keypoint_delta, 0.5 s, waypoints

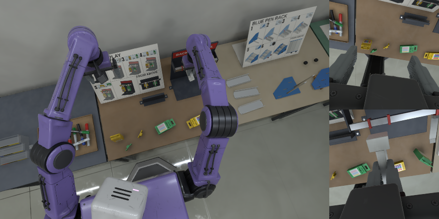R 130 802 449, 0 100 0, 96 0 27, 12. L -235 651 343, 0 100 0, 96 0 27, 94. Base. Camera 1919, 0 95 30, 100 0 0

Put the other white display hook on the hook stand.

R497502520512501504489500497 L499500500500501501500501500 B500500500
